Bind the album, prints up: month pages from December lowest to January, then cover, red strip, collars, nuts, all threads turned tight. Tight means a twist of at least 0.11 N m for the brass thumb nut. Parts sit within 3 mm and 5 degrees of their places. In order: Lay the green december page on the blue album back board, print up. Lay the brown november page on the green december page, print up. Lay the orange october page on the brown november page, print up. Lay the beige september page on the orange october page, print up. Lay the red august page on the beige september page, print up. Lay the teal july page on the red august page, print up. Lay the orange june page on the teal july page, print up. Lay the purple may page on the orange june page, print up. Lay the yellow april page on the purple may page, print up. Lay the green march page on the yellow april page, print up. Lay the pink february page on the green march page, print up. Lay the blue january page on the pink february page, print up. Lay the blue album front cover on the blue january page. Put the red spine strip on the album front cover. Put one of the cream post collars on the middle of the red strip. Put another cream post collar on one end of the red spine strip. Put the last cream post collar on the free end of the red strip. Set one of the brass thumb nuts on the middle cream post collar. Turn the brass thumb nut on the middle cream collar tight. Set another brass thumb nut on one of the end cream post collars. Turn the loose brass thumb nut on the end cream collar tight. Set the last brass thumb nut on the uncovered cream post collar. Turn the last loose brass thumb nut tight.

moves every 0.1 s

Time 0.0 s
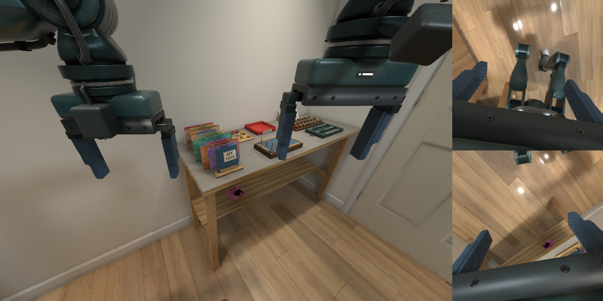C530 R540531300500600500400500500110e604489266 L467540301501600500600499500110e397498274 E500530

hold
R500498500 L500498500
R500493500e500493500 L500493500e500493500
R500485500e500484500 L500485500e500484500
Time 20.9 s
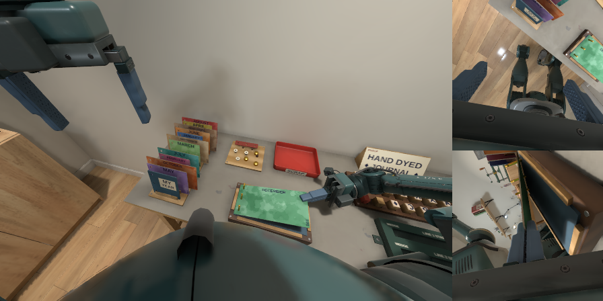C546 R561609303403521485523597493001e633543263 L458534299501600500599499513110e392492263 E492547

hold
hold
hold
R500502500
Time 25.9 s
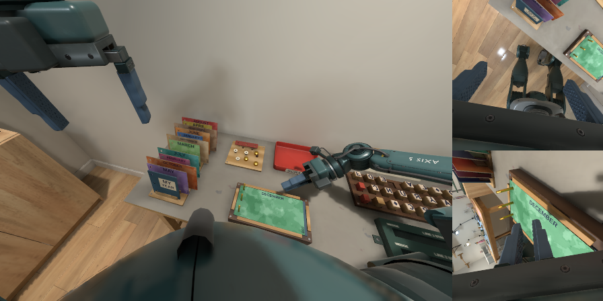C546 R548609315419558491555581518015e632542267 L458534299501600500599499513110e392492263 E492547

R470497539519495503500
R470498538519495503500
R470497538518494502500e483506532
R470496538518494502500e481507531
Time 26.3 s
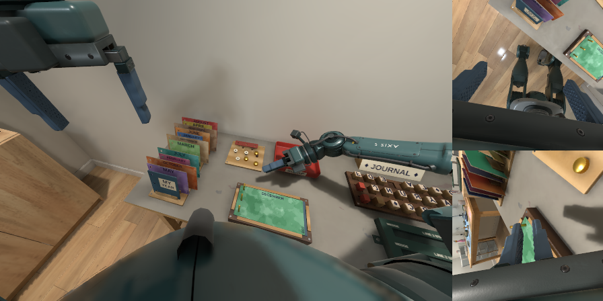C546 R536608332417556499550574545015e626545281 L458534299501600500599499513110e392492263 E492547

R470496538519495503500e480508529
R471497537519495503500
R471496538519494503500
R471496537519494502500
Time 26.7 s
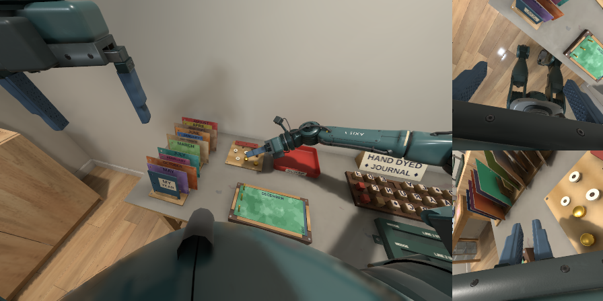C546 R523606349415552507542560568015e616550293 L458534299501600500599499513110e392492263 E492547

R471496537519495502500
R471495536518495503500
R471495536518495503500
R472495534518495502500
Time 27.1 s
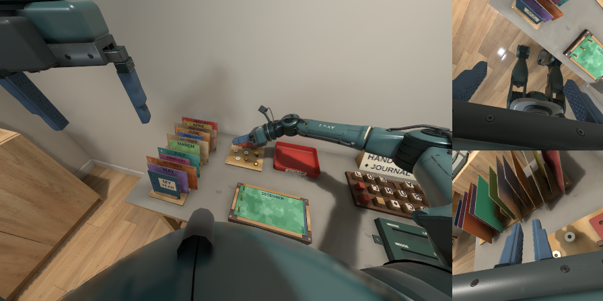C546 R510604365412546513534539586015e604557303 L458534299501600500599499513110e392492263 E492547

R473498530515495502500
R476500523512497502500
R482502514507498501500
R489502507
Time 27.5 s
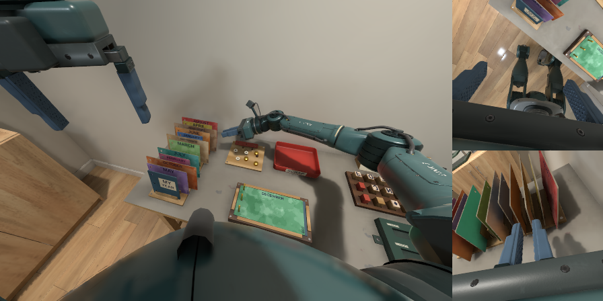C546 R500603375410541516528524593015e593562308 L458534299501600500599499513110e392492263 E492547

R495501502501500500500
hold
R500500500
hold
R499501500
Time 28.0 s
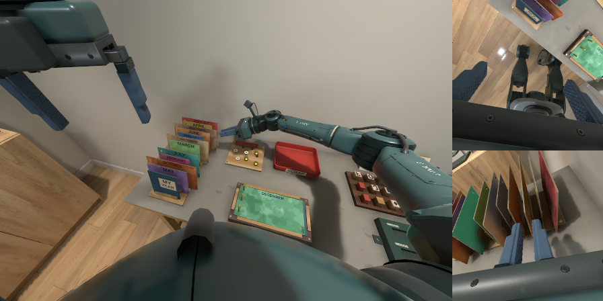C546 R499604376410541516528523593015e592562309 L458534299501600500599499513110e392492263 E492547

R496502500
R491505501499501500500
R485508503
R482510503
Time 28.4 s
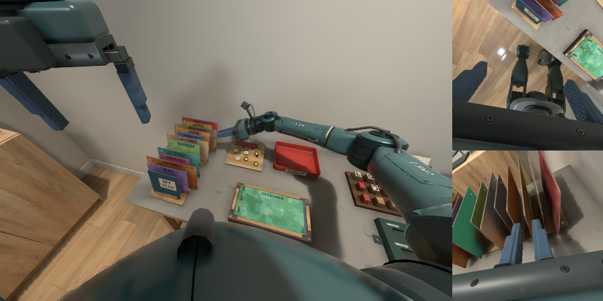C546 R495606377410541517528524593015e588564310 L458534299501600500599499513110e392492263 E492547

R483508502
R488505502
R494502502
hold
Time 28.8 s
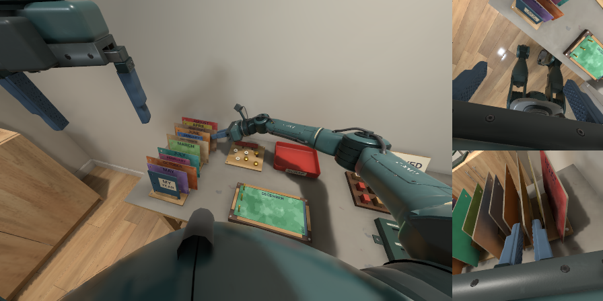C546 R490608377410541517528524593015e583565311 L458534299501600500599499513110e392492263 E492547

hold
R500500500500500500485
hold
hold
hold
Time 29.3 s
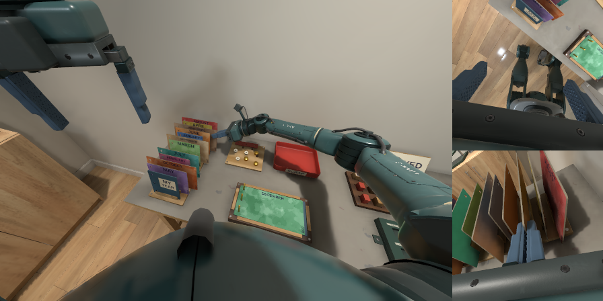C546 R490608377410541517528524593002e583565311 L458534299501600500599499513110e392492263 E492547

hold
hold
R501496500
R504491500e506491501
R511485497
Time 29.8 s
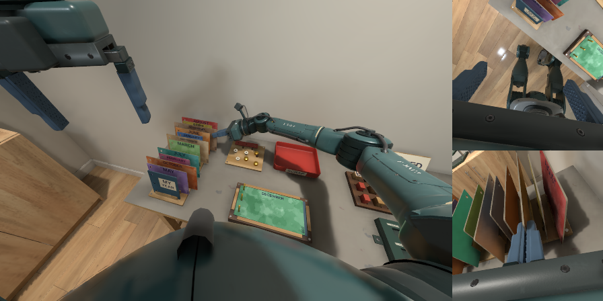C546 R491607377410541517528524593001e584564312 L458534299501600500599499513110e392492263 E492547

R520484493
R533487487
R544492485
R551497484
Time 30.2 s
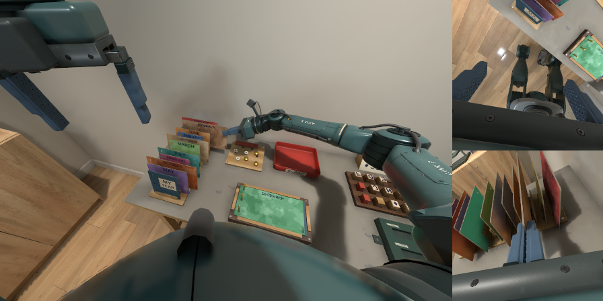C546 R504601373411541517529524593001e598560306 L458534299501600500599499513110e392492263 E492547

R552499484
R553500485
R551500485
R547499483497500501500
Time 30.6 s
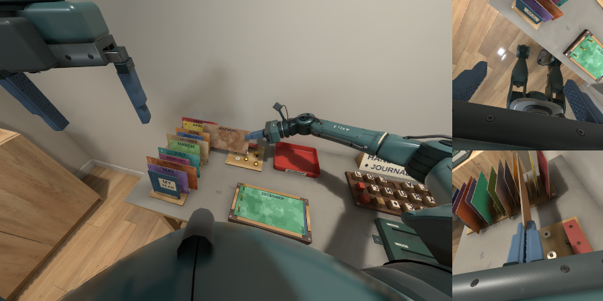C546 R527601365411541517529524593001e613558294 L458534299501600500599499513110e392492263 E492547

R541498481494500502500e523489477
R530497477490500503500
R520495474486500503500
R513494471482500504500
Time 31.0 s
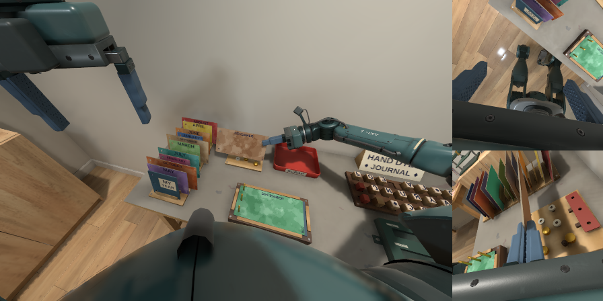C546 R540600355409540511528538588001e621554285 L458534299501600500599499513110e392492263 E492547

R512492470481501504500
R511493470481501504500
R511493470481500505500
R511493471481500505500
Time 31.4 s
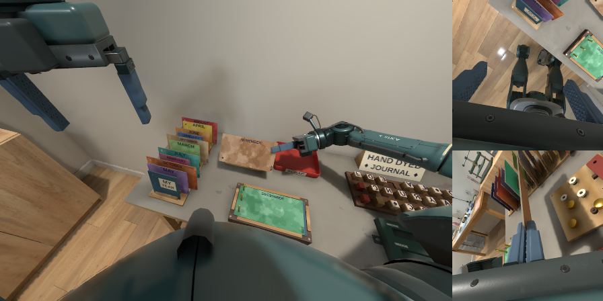C546 R545596342406535502525563573001e626551278 L458534299501600500599499513110e392492263 E492547

R511493470482501504500
R511493470482501504500
R512494471481500505500
R512499471481500505500
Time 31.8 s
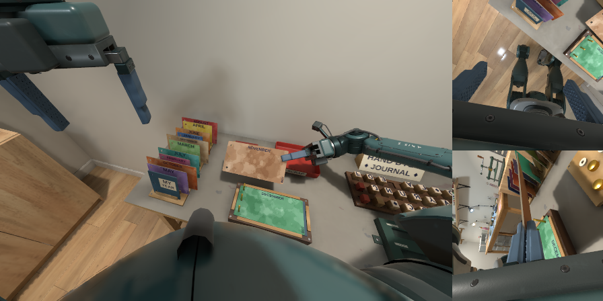C546 R550593329404528494521582553001e630547271 L458534299501600500599499513110e392492263 E492547

R511504470481501504500
R511508470481501504500
R511511471482500505500
R511513471482500505500
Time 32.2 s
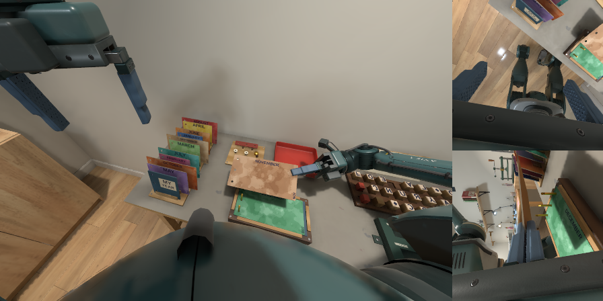C546 R555596316402519488515595527001e632546265 L458534299501600500599499513110e392492263 E492547

R511513471481501504500
R511512474483501503500
R509512478486500503500
R506512485491500502500
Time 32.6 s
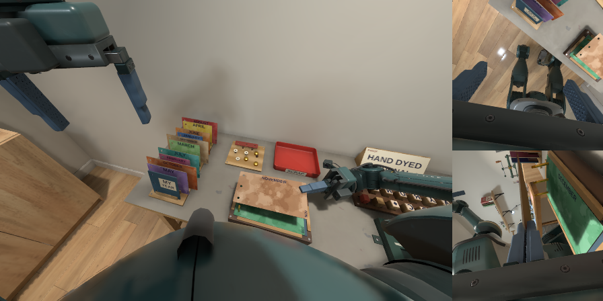C546 R559602305401510486510599502001e633546262 L458534299501600500599499513110e392492263 E492547

R502511492495500502500
R501508497
R500505500
R500502500
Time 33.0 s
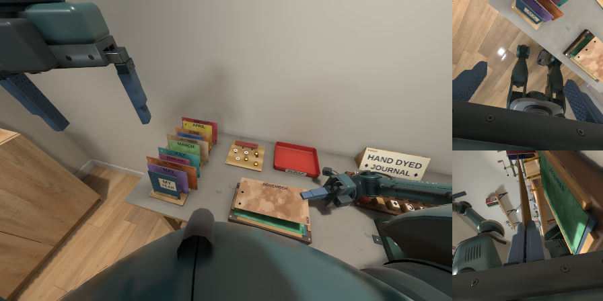C546 R560605303401508486508600498001e633547263 L458534299501600500599499513110e392492263 E492547

hold
R500500500
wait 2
R500501499
R500502499
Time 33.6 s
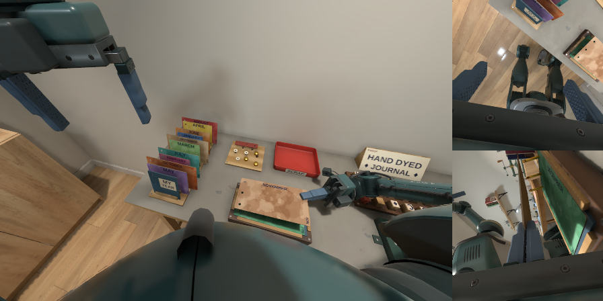C546 R560606303401508486508600498001e633547263 L458534299501600500599499513110e392492263 E492547

R500505498
R500506499
R500506500499500498500
R499506500499500497500
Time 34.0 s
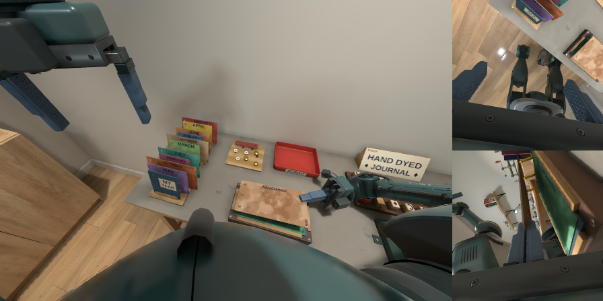C546 R560608302401509486510599497001e632548263 L458534299501600500599499513110e392492263 E492547

R498503500498500494500
R498500501497500491500
R498498502498500491500
R498499501498500493500
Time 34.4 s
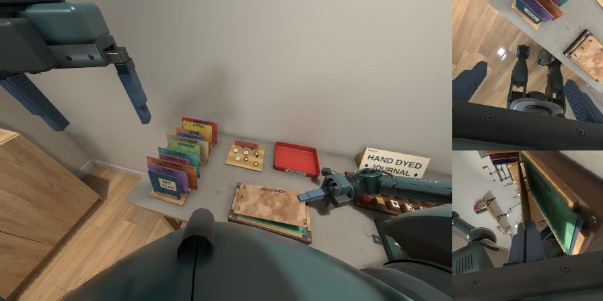C546 R559609303403520485522597494001e633546262 L458534299501600500599499513110e392492263 E492547

hold
hold
hold
R500500500500500500514
hold
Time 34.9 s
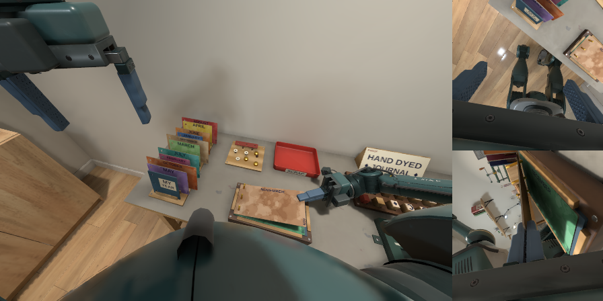C546 R559609303404522485523597493004e633545262 L458534299501600500599499513110e392492263 E492547

hold
hold
R501502499
R502505499
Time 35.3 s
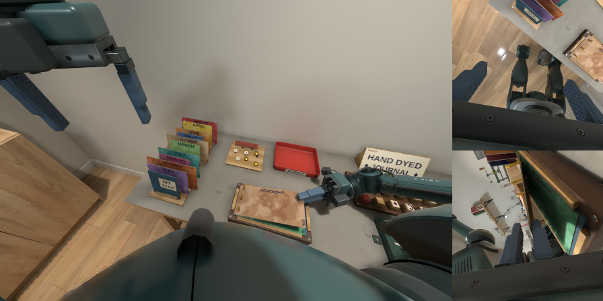C546 R559609303404522485523597493015e633545262 L458534299501600500599499513110e392492263 E492547

R504509499
R507512498
R513512496
R519507494
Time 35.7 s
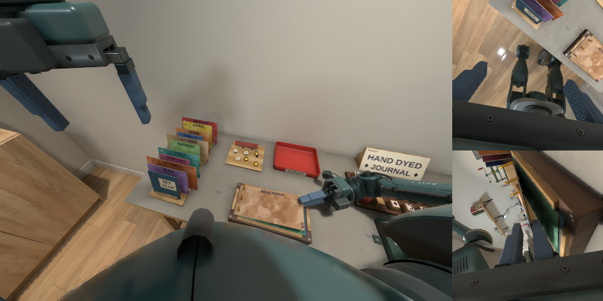C546 R562613302404522485523597493015e633547262 L458534299501600500599499513110e392492263 E492547

R520499494501500500500
R516489496502499500500
R506483499505499499500
R491481503509499499500
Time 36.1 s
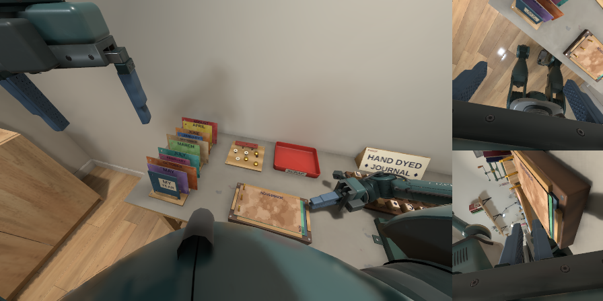C546 R568610300404523485524597497015e634543259 L458534299501600500599499513110e392492263 E492547

R477484507513498498500
R467489510517498498500
R462494511518498498500
R459496512518498498500
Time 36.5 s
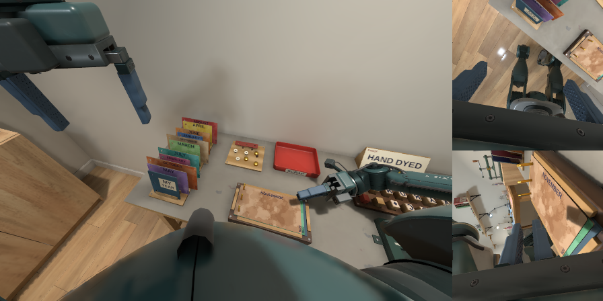C546 R555605304405529488527594520015e634542259 L458534299501600500599499513110e392492263 E492547

R458497513519498498500
R457498513519498498500
R457498513518498498500e494509520
R457498513519498498500
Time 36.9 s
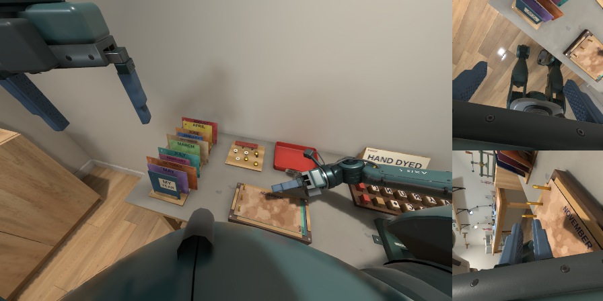C546 R537604310406535494529584546015e632547266 L458534299501600500599499513110e392492263 E492547

R458498513519498497500
R458499512519498497500
R458498513519498498500
R458498512518498498500
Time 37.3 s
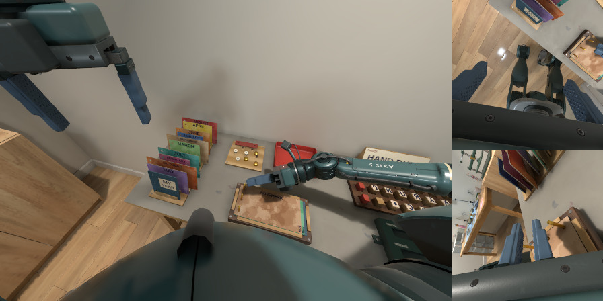C546 R518604315408539502530566569015e626553277 L458534299501600500599499513110e392492263 E492547

R459499513518498498500
R459499513518498498500
R460500512518498498500
R460499512519498497500
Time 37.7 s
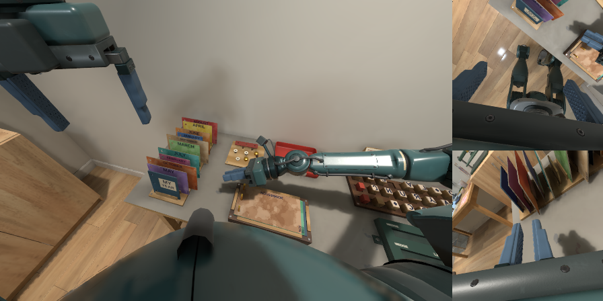C546 R500603321409541510529544585015e616554293 L458534299501600500599499513110e392492263 E492547

R462500512517498497500
R466501511514499498500
R475504508509499499500
R484504505505500499500
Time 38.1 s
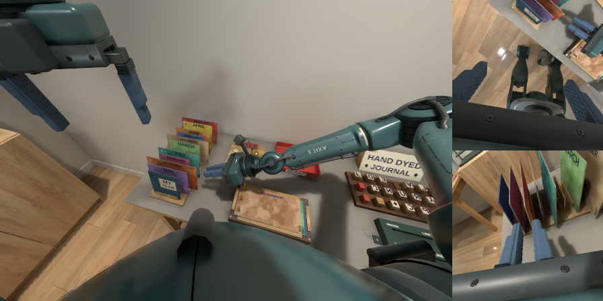C546 R486604326410541516527525593015e599542310 L458534299501600500599499513110e392492263 E492547

R492503502
hold
hold
hold
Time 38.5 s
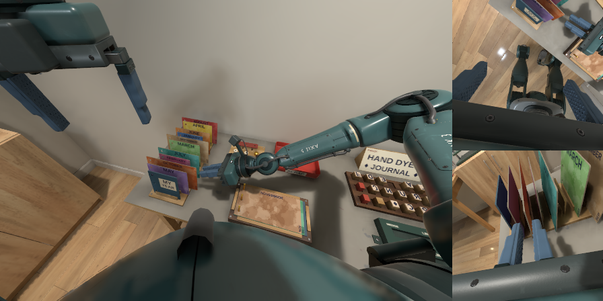C546 R483604326410541517528523593015e595541312 L458534299501600500599499513110e392492263 E492547

R495502501
R489504501
R484507502
R481509503
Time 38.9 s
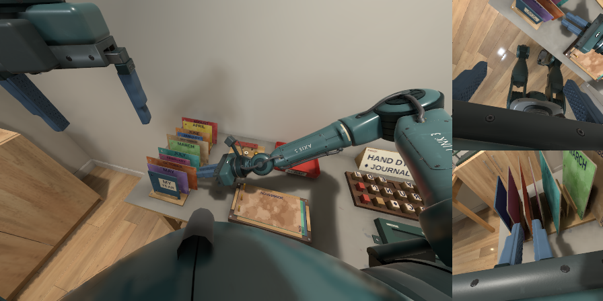C546 R479606327410541517528523593015e590542314 L458534299501600500599499513110e392492263 E492547

R483508503
R487505502
R494502501
hold
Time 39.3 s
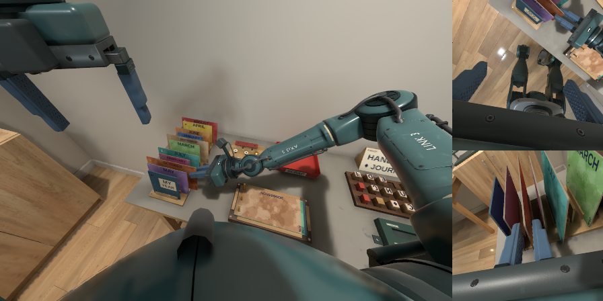C546 R474609328410541517528524593015e584544316 L458534299501600500599499513110e392492263 E492547

hold
R500500500500500500485
hold
hold
hold
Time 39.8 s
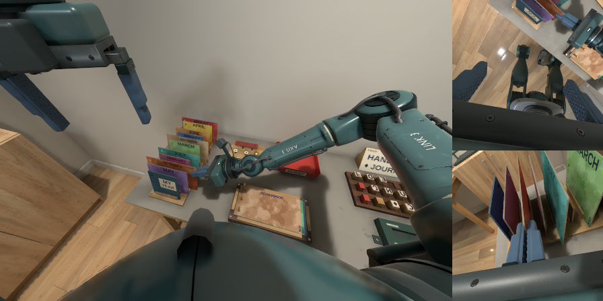C546 R474609328410541517528523593002e584544316 L458534299501600500599499513110e392492263 E492547

hold
hold
R501496501
R504491501
R511484501
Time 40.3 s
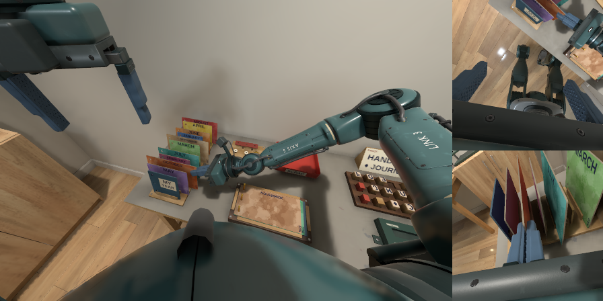C546 R474607328410541517528523593001e585542316 L458534299501600500599499513110e392492263 E492547

R520480500
R532477498
R541476495
R546476493
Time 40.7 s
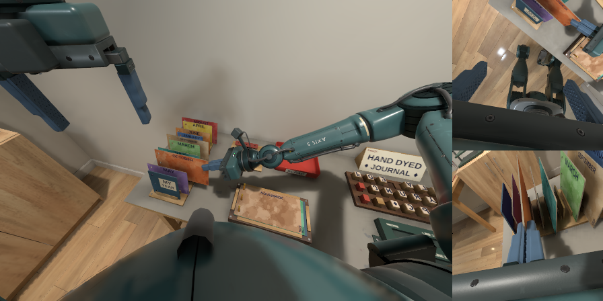C546 R487597327410541517528524593001e600537309 L458534299501600500599499513110e392492263 E492547

R548478492
R549481491499499501500
R548486490
R545493490496500501500
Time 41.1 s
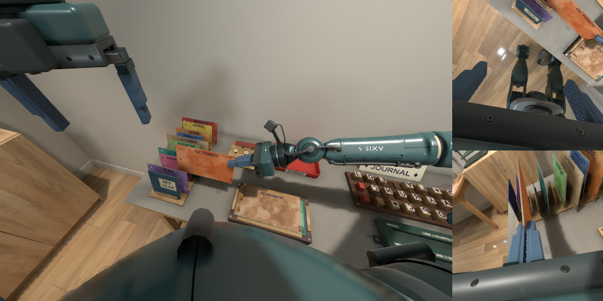C546 R508589323410541516528524593001e623543286 L458534299501600500599499513110e392492263 E492547

R539498489493501501500
R531502489488501503500
R524503490484500504500
R520503492482500504500
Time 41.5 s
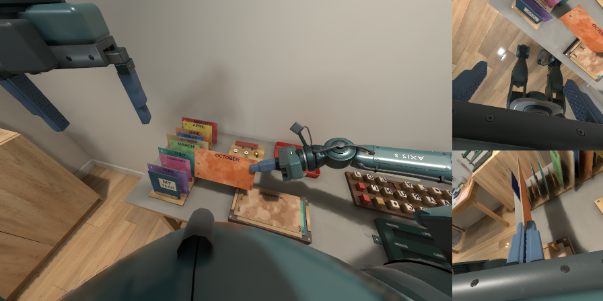C546 R523589318409540510527541587001e630544271 L458534299501600500599499513110e392492263 E492547

R519503492482501504500
R520504492482501504500
R520504492481501504500
R519504492481501504500
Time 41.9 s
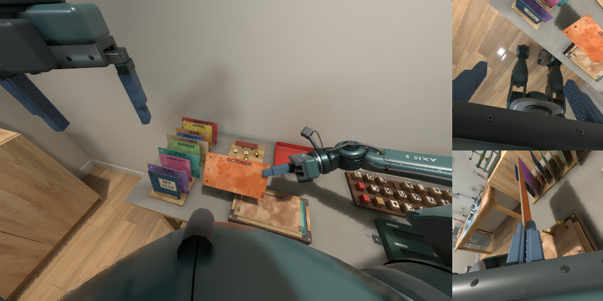C546 R531590314406535501525564572001e632543266 L458534299501600500599499513110e392492263 E492547

R520504491481501504500
R520504491482501504500
R520504492482501504500
R520507492482501505500
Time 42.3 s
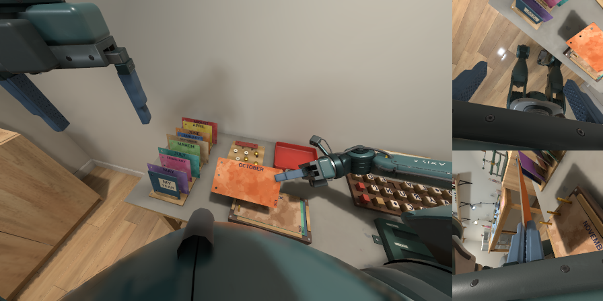C546 R540592310404528494521583551001e633542262 L458534299501600500599499513110e392492263 E492547

R520509492482501505500
R520512492481500504500
R519513492481500504500
R519513492482501504500
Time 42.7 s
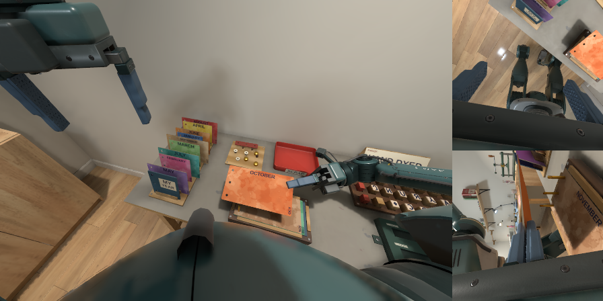C546 R549597307402518488515595526001e633543262 L458534299501600500599499513110e392492263 E492547

R519513493482501504500
R518512494483500504500
R515513494486500503500
R510512496491500502500
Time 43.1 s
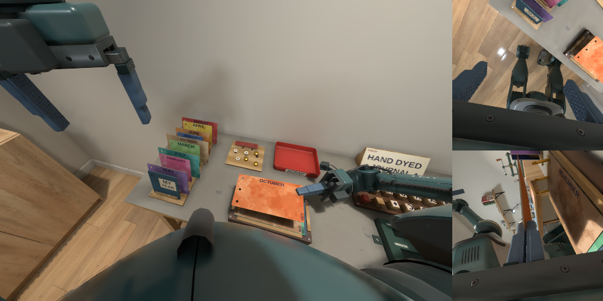C546 R556602304402509485509600502001e633545263 L458534299501600500599499513110e392492263 E492547

R505510498496500501500
R501507499498500500500
R500505499
R500503500
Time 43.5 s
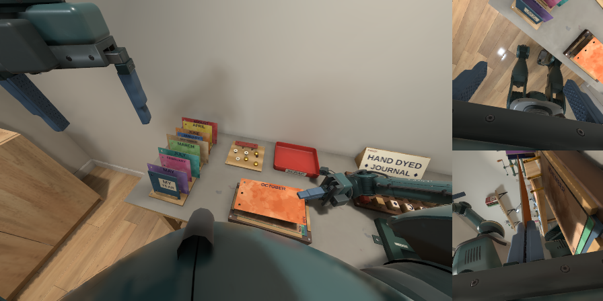C546 R558605303401508485508600497001e632547265 L458534299501600500599499513110e392492263 E492547

hold
hold
hold
R500501500
R500502500
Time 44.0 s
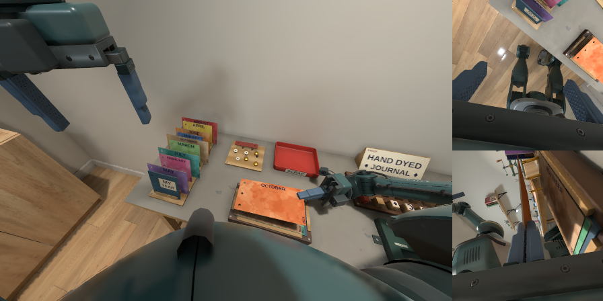C546 R558606303401508485508600497001e632547265 L458534299501600500599499513110e392492263 E492547

R500505500e499500504
R500507501e498501506
R500507501500500499500e499500503
R500506500500500497500
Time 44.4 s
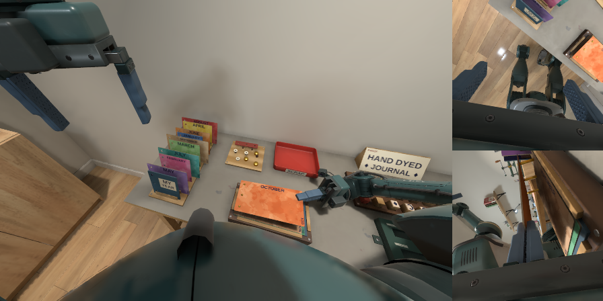C546 R558609303402509485510599497001e632548267 L458534299501600500599499513110e392492263 E492547

R499503500499500494500
R498500500498501491500
R498499501498501491500
R499499501498500494500
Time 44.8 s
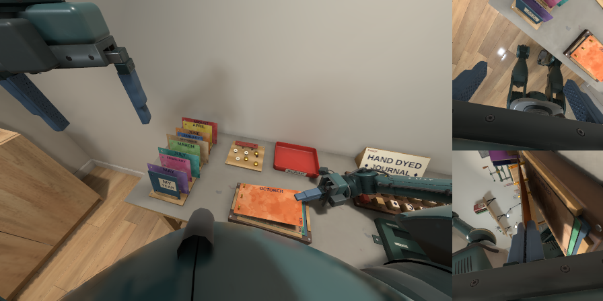C546 R557609304403520485521598494001e633545264 L458534299501600500599499513110e392492263 E492547

R499500501499500497500
R500500500
hold
hold
R500500500500500500514
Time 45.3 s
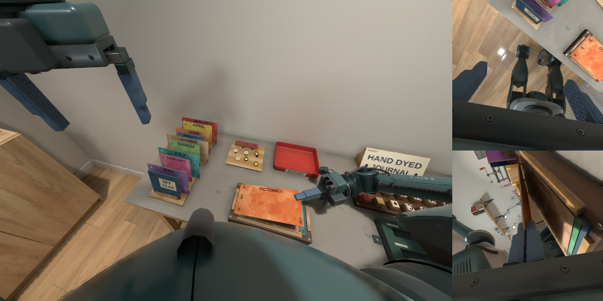C546 R557609304403522485523597494001e633545264 L458534299501600500599499513110e392492263 E492547

hold
hold
hold
hold
R501503500
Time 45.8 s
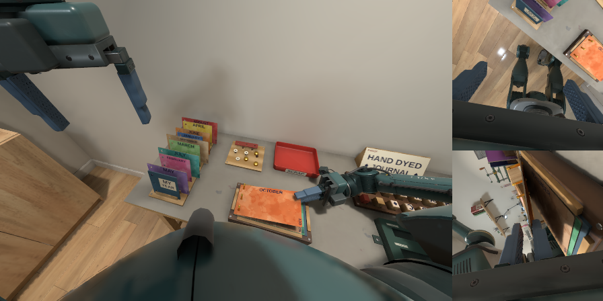C546 R557609304403522485523597494015e633545264 L458534299501600500599499513110e392492263 E492547

R503506499
R506511498499500500500
R510513497
R516509495
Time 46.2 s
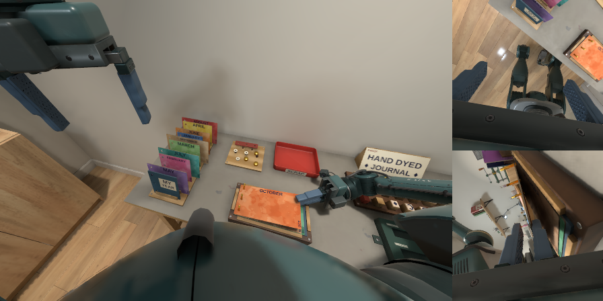C546 R559613303403521485523597493015e632546265 L458534299501600500599499513110e392492263 E492547

R520503494
R518494495501500499500
R512487499503499499500
R499485506507499499500
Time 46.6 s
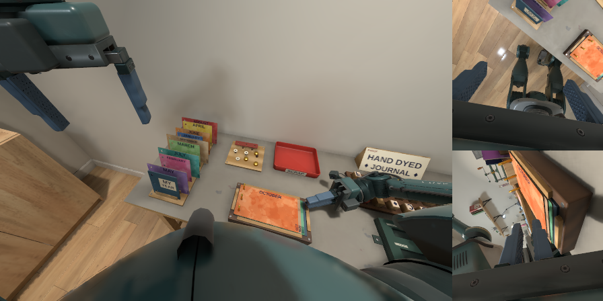C546 R567611301404523485524597495015e633544261 L458534299501600500599499513110e392492263 E492547

R486487513512498499500
R474492520516498498500
R467495524517498498500
R464497527518498498500
